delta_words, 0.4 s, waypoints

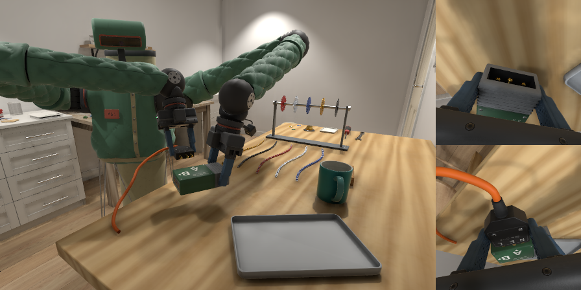R -104 225 653, 19 90 -39, 91 -1 42, 53. L -4 265 567, -24 96 -11, 42 0 -91, 70. Camera 338, 0 30 95, 100 0 0

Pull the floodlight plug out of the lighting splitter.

R right 0 close 10 L right 1 down 55 tipaway 0 close 10
